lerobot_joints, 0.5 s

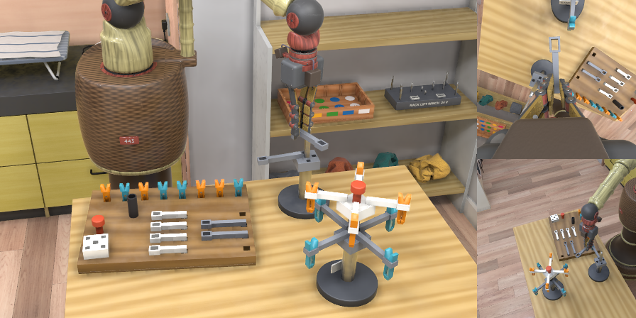R joints -38 41 11 56 0 71 5, 631 473 287, 1 0 -100, 55 -84 0, 11. Torso joints 276. Camera 1973 252 1059, -84 5 -54, 6 100 0
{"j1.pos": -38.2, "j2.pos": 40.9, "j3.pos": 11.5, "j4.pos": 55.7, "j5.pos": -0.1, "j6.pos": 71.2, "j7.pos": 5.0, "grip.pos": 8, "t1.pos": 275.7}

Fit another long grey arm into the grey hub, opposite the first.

{"j1.pos": -41.3, "j2.pos": 40.3, "j3.pos": 10.3, "j4.pos": 54.7, "j5.pos": -0.1, "j6.pos": 74.1, "j7.pos": -13.8, "grip.pos": 5, "t1.pos": 275.7}
